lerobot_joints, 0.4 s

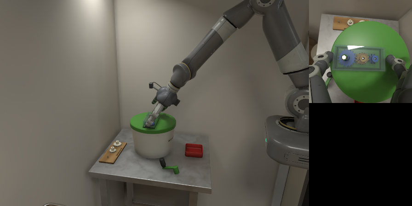R joints 6 22 5 119 14 9 58, 670 6 205, 54 6 -84, 20 -98 6, 128, tips 0 -76 176, 30 125 157, 0 75 178, -30 119 162. Torso joints 743. Camera 269 914 612, 37 -87 -32, -92 -39 0
{"j1.pos": 5.9, "j2.pos": 21.5, "j3.pos": 5.3, "j4.pos": 118.8, "j5.pos": 14.3, "j6.pos": 8.5, "j7.pos": 58.2, "grip.pos": 84, "thumb_x.pos": 0.0, "thumb_y.pos": -76.3, "thumb_z.pos": 175.9, "index_x.pos": 30.3, "index_y.pos": 124.8, "index_z.pos": 157.0, "middle_x.pos": 0.0, "middle_y.pos": 74.9, "middle_z.pos": 177.9, "ring_x.pos": -30.3, "ring_y.pos": 118.7, "ring_z.pos": 162.2, "t1.pos": 743.1}

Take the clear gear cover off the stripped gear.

{"j1.pos": 6.2, "j2.pos": 21.7, "j3.pos": 5.7, "j4.pos": 119.1, "j5.pos": 14.6, "j6.pos": 7.9, "j7.pos": 58.3, "grip.pos": 69, "thumb_x.pos": 0.0, "thumb_y.pos": -71.8, "thumb_z.pos": 176.0, "index_x.pos": 30.3, "index_y.pos": 125.1, "index_z.pos": 156.8, "middle_x.pos": 0.0, "middle_y.pos": 67.4, "middle_z.pos": 177.8, "ring_x.pos": -30.3, "ring_y.pos": 124.2, "ring_z.pos": 156.6, "t1.pos": 743.4}
